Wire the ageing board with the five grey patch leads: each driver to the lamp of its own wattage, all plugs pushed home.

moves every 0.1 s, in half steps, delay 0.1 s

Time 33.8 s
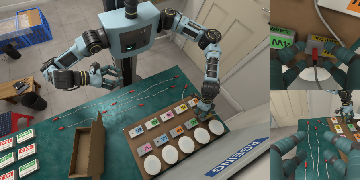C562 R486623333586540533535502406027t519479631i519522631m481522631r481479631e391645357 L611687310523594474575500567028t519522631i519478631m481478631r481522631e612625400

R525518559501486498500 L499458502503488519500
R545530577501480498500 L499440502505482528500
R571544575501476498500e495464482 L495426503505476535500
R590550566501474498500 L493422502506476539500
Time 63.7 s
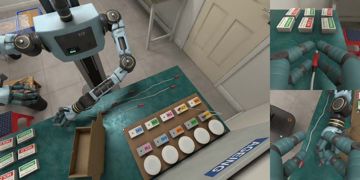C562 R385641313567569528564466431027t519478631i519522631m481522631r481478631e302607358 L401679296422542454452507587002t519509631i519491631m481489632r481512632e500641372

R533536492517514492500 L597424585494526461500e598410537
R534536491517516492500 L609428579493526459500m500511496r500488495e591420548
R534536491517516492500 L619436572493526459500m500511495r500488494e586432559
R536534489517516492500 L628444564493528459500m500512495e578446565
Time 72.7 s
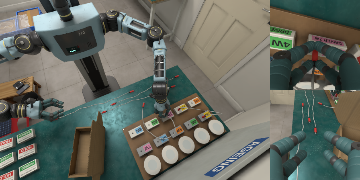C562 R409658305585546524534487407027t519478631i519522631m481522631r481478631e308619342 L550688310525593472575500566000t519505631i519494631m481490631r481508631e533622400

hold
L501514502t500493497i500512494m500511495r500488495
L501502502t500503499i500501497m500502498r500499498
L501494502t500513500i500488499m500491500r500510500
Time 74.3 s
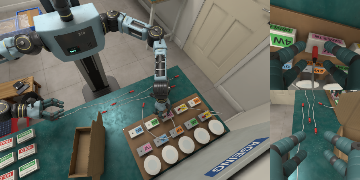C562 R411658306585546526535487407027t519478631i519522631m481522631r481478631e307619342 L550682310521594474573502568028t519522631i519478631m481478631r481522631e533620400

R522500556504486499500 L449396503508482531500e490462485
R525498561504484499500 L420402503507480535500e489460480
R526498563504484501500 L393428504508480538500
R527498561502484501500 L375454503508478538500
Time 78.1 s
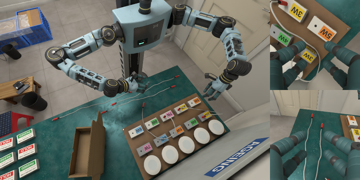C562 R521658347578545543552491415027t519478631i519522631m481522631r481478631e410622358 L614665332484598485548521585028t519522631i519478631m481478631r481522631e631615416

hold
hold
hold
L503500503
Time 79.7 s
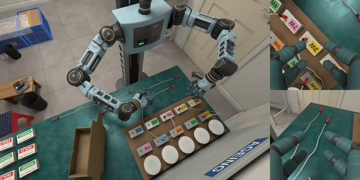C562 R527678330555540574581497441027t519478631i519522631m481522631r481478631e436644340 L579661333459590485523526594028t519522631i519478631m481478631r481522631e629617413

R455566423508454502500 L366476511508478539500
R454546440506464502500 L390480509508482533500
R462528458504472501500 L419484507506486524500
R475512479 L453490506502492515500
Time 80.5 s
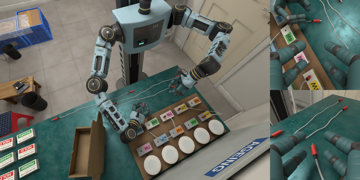C562 R519686320537537585592500460027t519478631i519522631m481522631r481478631e456647334 L560657334444581484508525596028t519522631i519478631m481478631r481522631e627620410

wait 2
R500504506
R503510513
R506522522
R511532530t500504500i500496500m500496500r500504500
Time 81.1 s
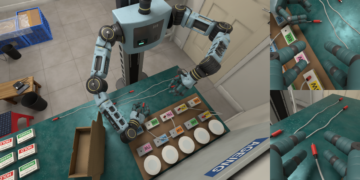C562 R519687321537537585592500460027t519478631i519522631m481522631r481478631e455648335 L560657334444581484508525596028t519522631i519478631m481478631r481522631e627620410

R512544532500502500500t500503499i500495499m500495499r500506498
R511548530t500504500i500497500m500496500r500505500
R506544522t500504500i500496500m500496500r500504500e507512506
R503532513i500497501m500497501r500503501
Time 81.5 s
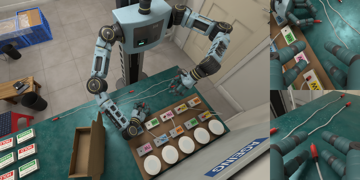C562 R521694326537537585592500460018t519483631i519518630m481518631r481483631e455651336 L560657334444581484508525596028t519522631i519478631m481478631r481522631e627620410

R500518506t500504500i500497500m500496500r500504500
Rt500504500i500496500m500496500r500504500
R499506504t500504500i500496500m500495500r500505500
R501504504t500504500i500496500r500505500
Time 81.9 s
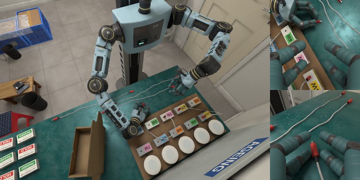C562 R521696326538537585592500460009t519488631i519513631m481516631r481485631e455651336 L560657334444581484508525596028t519522631i519478631m481478631r481522631e627620410

R501496504t500504501i500496501m500494500r500506500
R501484504t500504500i500496500m500493499r500506499
R501466502t500505500i500495500m500493499r500507499
R499446502t500499500i500499500m500496499r500504499
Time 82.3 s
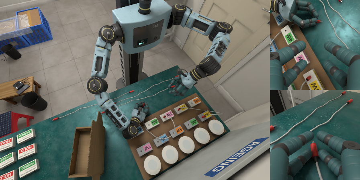C562 R521694326537537585591500460000t519493631i519508631m481512632r481488632e454651336 L560657334444581484508525596028t519522631i519478631m481478631r481522631e627620410

R499442502t500498500m500496499
R499450502m500495499r500505499
R499466502m500495498r500506498
Rm500494498
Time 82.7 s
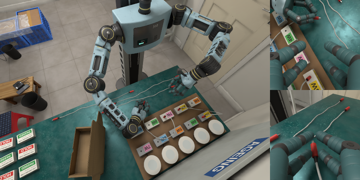C562 R521686326538538585591500460002t519491631i519509631m481512632r481488632e451648336 L560657334444581484508525596028t519522631i519478631m481478631r481522631e627620410

Rr500507498
Rm500493498r500507497
Rm500493497r500508497
hold
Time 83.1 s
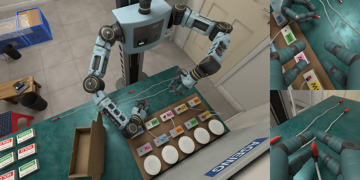C562 R521686326538537585591500460002t519491631i519509631m481512632r481488632e451648336 L560657334444581484508525596028t519522631i519478631m481478631r481522631e627620410

Rm500492497r500509496
R502494501496500501500 L495498503499500502500
R507486498491500502500m500491497r500510496 L489496503501498504500
R515470490482498504500m500491496r500510496 L474494505502496509500
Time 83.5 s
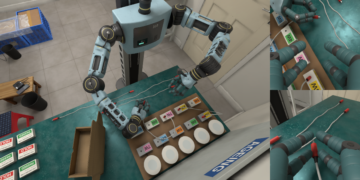C562 R521685326537539584592500460002t519491631i519509631m481512632r481488632e451647336 L560657334444581484508525596028t519522631i519478631m481478631r481522631e627620410

R522452479472496505500m500490496 L459492505503492513500
R527438468461496506500r500511496 L445490506504488518500
R528430460455496506500m500489496r500511495 L436490507504486522500
R524430451452494508500 L431490508504486524500e492510490
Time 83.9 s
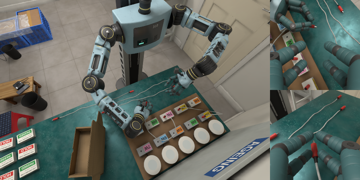C562 R525677321534555577592496462002t519491631i519509631m481512632r481488632e452642333 L552656334438576482501524597028t519522631i519478631m481478631r481522631e626621409

R520432443450494507500m500488495r500512495e527442478 L431490508504486524500
R514438435450494507500r500512495e528440481 L429492508504486524500
R506444431450494507500r500513495 L430494506504486524500
R501452428450496509500m500487495 L429496508504486524500
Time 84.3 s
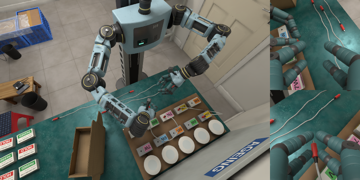C562 R527667309528577558594490468002t519491631i519509631m481512632r481489632e456633330 L539654335429567478489520597028t519522631i519478631m481478631r481522631e625622407

R498460425450496509500r500513494 L429496508506486524500
R494466422450494509500m500486494r500514494 L429498508506486524500
R489474418450494507500 L428498507504486524500
R485480417450494507500 L429500508504486524500
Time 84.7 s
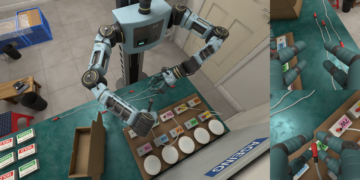C562 R526663297523589539595487473002t519491631i519509631m481511632r481489632e459626329 L529654336424560475480515597028t519522631i519478631m481478631r481522631e623625405

R483488419448494507500m500485494r500515494 L428502507504486524500
R480496420448494509500r500515493 L429504508503486526500
R478504419448494509500m500484493r500516493 L429506508504486524500e479512480
R478514421450494509500 L429506508504486524500e479508480
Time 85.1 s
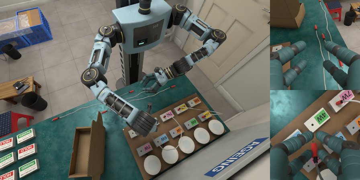C562 R523662282517598511597485481002t519491631i519509631m481511632r481489632e459622328 L516655337418549470470509595028t519522631i519478631m481478631r481522631e620628403

R477522423450494509500 L431506508504488524500e475504477
R476532427450494507500m500484493r500517492 L442506507503488519500e479500480
R477544434448494507500m500483492 L457506507502492515500e483504485
R478556442450494507500 L473502507501494511500e490500491
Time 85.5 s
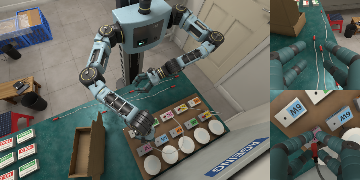C562 R519667269513598484598485488002t519491631i519509631m481511632r481489632e456623329 L507655337416541466464504593028t519522631i519478631m481478631r481522631e617628399

R482564454450494507500r500518492 L486500506
R488562468459496507500m500482492
R493552481467496506500r500519491
R498536493479498502500
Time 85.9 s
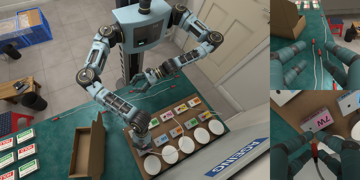C562 R517676263509593465599487493002t519491631i519509631m481511632r481489632e451626330 L506656337415540465463502593028t519522631i519478631m481478631r481522631e616627399

Rm500482491
Rm500481491
Rr500520491
Rr500520490
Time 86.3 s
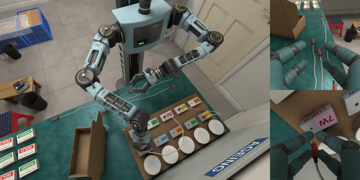C562 R516678262509592461599488494002t519491631i519509631m481511632r481489632e450627330 L506656337415540465463502593028t519522631i519478631m481478631r481522631e616627399

Rm500480491
Rm500480490r500521490
R499506502
R499526502499500502500e506504500
R499542502m500479490r500522489e506506500
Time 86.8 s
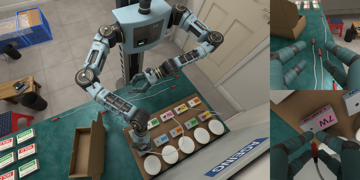C562 R516679262509592461599488494002t519491631i519509631m481511632r481489632e450628330 L506655337415540465463503593028t519522631i519478631m481478631r481522631e616627399

R501548502e508512500
R501544502
R501536504m500479489
R501528504m500478489r500523489
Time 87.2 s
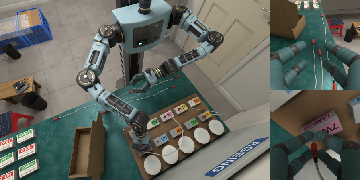C562 R516687262508592461599488494002t519491631i519509631m481511632r481489632e451630330 L506656337415540465463502593028t519522631i519478631m481478631r481522631e616627399

R501522504r500523488
R499518502
Rr500523488 L499500502
Rm500477488r500523488
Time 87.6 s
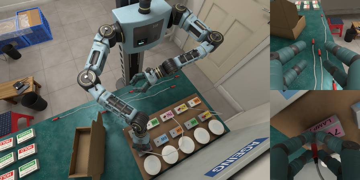C562 R516689263509591460599488494002t519491631i519509631m481511632r481490631e451631331 L506655338415540465463503593028t519522631i519478631m481478631r481522631e616627399

hold
R499508502r500523488
Rm500476488
Rr500524488
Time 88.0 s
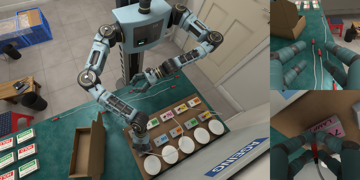C562 R516689262509591460599488494002t519491631i519509631m481511632r481490631e451631331 L506656338415540465463503593028t519522631i519478631m481478631r481522631e616628399

Rm500476487
Rt500505500i500495500m500484493r500515493
R498506501502494501500m500495498r500505498
R498506501502488501500t500502500i500498500r500504499
R498500501502494501500t500499499i500501499m500497498r500502499
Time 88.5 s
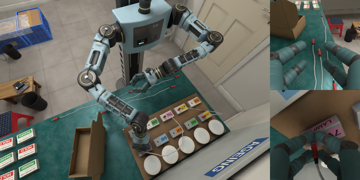C562 R516690263509591460599488497000t519493632i519507632m481512632r481489631e451631331 L506656337415540465463503593028t519522631i519478631m481478631r481522631e616628399

R499492502502504501500t500494499i500505499m500501499r500498499
R502476501505508512500t500492500i500508500m500503500r500496500
R504462499506506522500t500493500i500507500m500503500r500496500
R504462499506504522500m500503500
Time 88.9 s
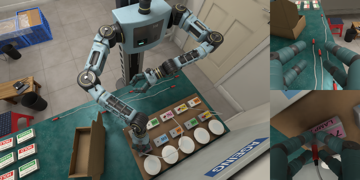C562 R516688262506592462599491495009t519487631i519512631m481514631r481487631e453630330 L505656337415540465463502593028t519522631i519478631m481478631r481522631e616627398

R504474501504502516500
Rm500501500
hold
hold
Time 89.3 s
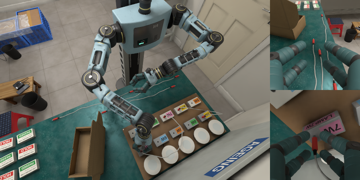C562 R516685262498593464600500494014t519485631i519515631m481516631r481485631e457628329 L506656337415540465463502593028t519522631i519478631m481478631r481522631e616627398

hold
R501502498t500504500i500495500m500494500r500505500
R499506496
R499508496t500504500i500495500m500494500r500505500
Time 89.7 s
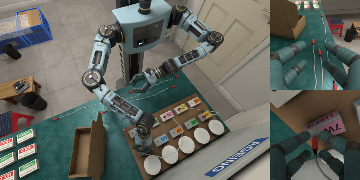C562 R516685261498593464600500494008t519487631i519512631m481512631r481488631e458628329 L506656337415540465463503593028t519522631i519478631m481478631r481522631e616627398

Rt500504500i500494500m500494500r500505500
Rt500504501i500495500m500494500r500505500
Rt500504501i500494500m500499500r500501500
Rt500505500i500494500m500500499r500500499
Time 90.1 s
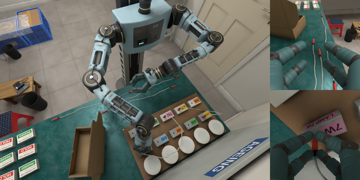C562 R516686261498593464600500494000t519492632i519507631m481509632r481490632e458629329 L506656337415540465463503593028t519522631i519478631m481478631r481522631e616627398

Rt500506500i500494500
Rt500507499i500494499
Rt500504498i500494497m500494498r500505499
R499500502t500507496i500489494m500489496r500510497
R499506502t500506496i500490495m500491497r500508497
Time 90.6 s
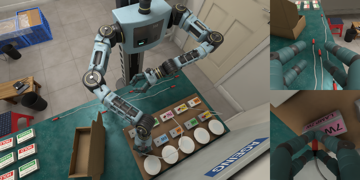C562 R516686261498593464600500494000t519494632i519506632m481509631r481491631e458629329 L506656337415540465463502593028t519522631i519478631m481478631r481522631e616627398

R501510504t500509496i500486493m500487495r500512495
R500516506t500511495i500483492m500484494r500515494
R500520506m500484493r500515494
R500526508
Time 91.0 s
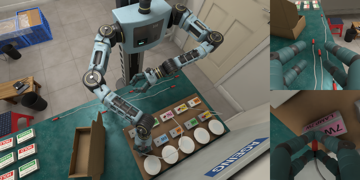C562 R516686261498593463600499494000t519494632i519505632m481508631r481491631e458629329 L506655338415540465463503593028t519522631i519478631m481478631r481522631e616627398

R500528506
R498528506t500510495i500485492m500486494r500513494
R499524502t500508497i500488494m500490496r500510496
R498522501t500507497i500488495
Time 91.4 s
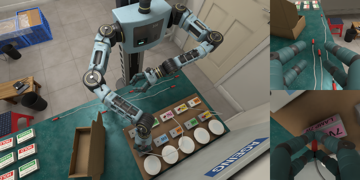C562 R517688262498593462600499494000t519494632i519505632m481508631r481491631e458630329 L506655338415539465463503593028t519522631i519478631m481478631r481522631e616628398

R498514501t500505497i500491495m500492497r500508497
R498502501t500497499i500501498m500501499r500500499
R498494501t500487499i500512499m500511500r500491500
R498492501t500485499i500516499m500514500r500488500
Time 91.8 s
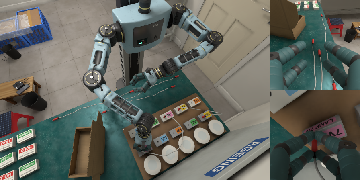C562 R517688262498593463600500494002t519490631i519508631m481510630r481489630e457630329 L506656337415540465463502593028t519522631i519478631m481478631r481522631e616628399

R499490502t500488500i500514500m500514501r500487501
Rm500508500r500493500
Rm500503500
hold
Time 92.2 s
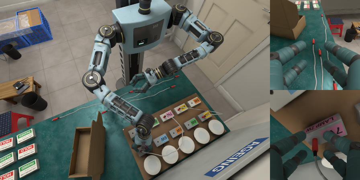C562 R516687262498593464600500494027t519478631i519521631m481523631r481478631e457629329 L506656337415540465463503593028t519522631i519478631m481478631r481522631e616627398

Rm500499500
R499498502
hold
hold
R499496504
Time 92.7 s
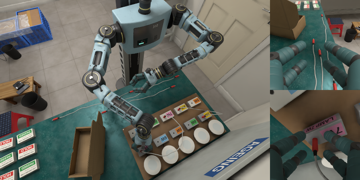C562 R516687262498593464600500494027t519478631i519522631m481522631r481478631e457629329 L506656337415540465463503593028t519522631i519478631m481478631r481522631e616627398

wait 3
R501482502505502497500
R501462502508504494500
R502426507517510490500
R505394512523514484500e512460495
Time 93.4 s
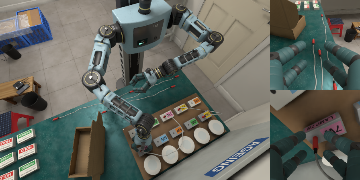C562 R516684262499594467600498492027t519478631i519522631m481522631r481478631e457628329 L506656337415540465463502593028t519522631i519478631m481478631r481522631e616627398

R512372526531520479500e516448494
R519366543533522478500
R530380566535522477500r500501500
R538400583533520478500
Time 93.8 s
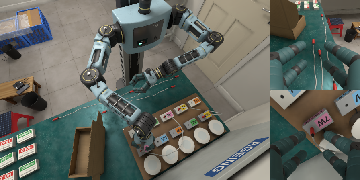C562 R519662268509598483597488479027t519478631i519522631m481522631r481478631e458620328 L506656337415540465463502593028t519522631i519478631m481478631r481522631e616628398

R535430578528516483500
R528454564520512487500
R518474540
R509488521507504496500
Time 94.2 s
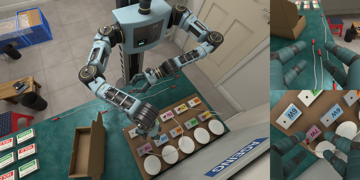C562 R524653278516599495594483470027t519478631i519522631m481522631r481478631e458618328 L506656337415540465463503593028t519522631i519478631m481478631r481522631e616628398

hold
hold
hold
hold
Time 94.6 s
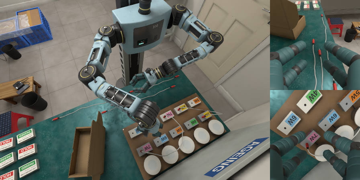C562 R525653279517598496594482469027t519478631i519522631m481522631r481478631e458618328 L506656337415540465463503593028t519522631i519478631m481478631r481522631e616628398

R501500504
hold
hold
R501500502
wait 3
B500499500
B501491499
B501477498
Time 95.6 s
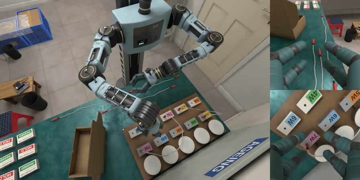C562 R524653279517598496594483469027t519478631i519522631m481522631r481478631e457618328 L505655337415539465463503593028t519522631i519478631m481478631r481522631e615628398

B502463497
B502456497
B503458497
B502469498
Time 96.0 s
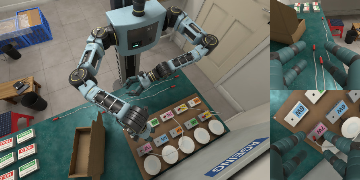C562 R509653271517598496593482468027t519478631i519522631m481522631r481478631e442618320 L491656329415540466464502593028t519522631i519478631m481478631r481522631e600628389

B501485499
hold
hold
hold
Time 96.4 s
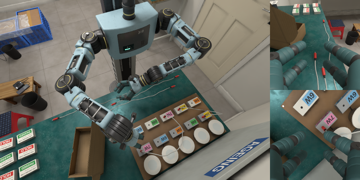C562 R505653268517598496593483468027t519478631i519522631m481522631r481478631e439618318 L486655327415539466464503593028t519522631i519478631m481478631r481522631e598628387

hold
hold
hold
hold
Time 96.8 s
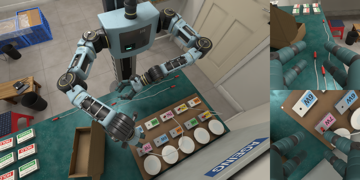C562 R504653268517598496593482468027t519478631i519522631m481522631r481478631e438618318 L486656326415540466464502593028t519522631i519478631m481478631r481522631e597628386

hold
R501498504
hold
hold
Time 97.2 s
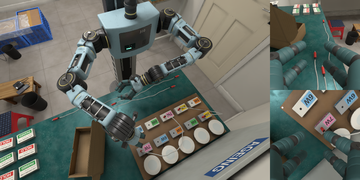C562 R505653268517598496593482468027t519478631i519522631m481522631r481478631e438618318 L486656327415540466464503593028t519522631i519478631m481478631r481522631e597628386

hold
hold
L492506500
L481516495
L460534487499500502500
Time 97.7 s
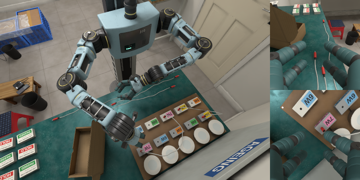C562 R504653268517598496593482468027t519478631i519522631m481522631r481478631e438618318 L484657326415540466464502593028t519522631i519478631m481478631r481522631e596628386

L444552478499498502500
L432568475
L427578472501498502500
L429584472501498504500
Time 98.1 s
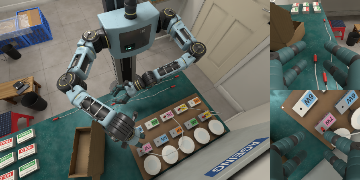C562 R504653268517598496593482468027t519478631i519522631m481522631r481478631e438618318 L475666322414539466464502593028t519522631i519478631m481478631r481522631e587633380

L432590475e422566481
L438596477499496504500
L442598478t500496500i500504500m500504499r500496500
L449600480499496502500t500497499i500506498m500507498r500495499
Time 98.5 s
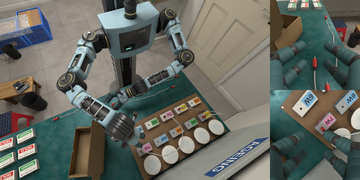C562 R504653268517598496593482468027t519478631i519522631m481522631r481478631e438618318 L463683317414537465463501593025t519520631i519480631m481480631r481521631e574645378

L457596484499498502500t500496500i500504500m500505500r500497500
L472582490499498502500t500496500i500504500m500504500r500496500
L483562495499498502500i500503501m500503501r500497501
L492538500t500496500i500504500m500504500r500497500
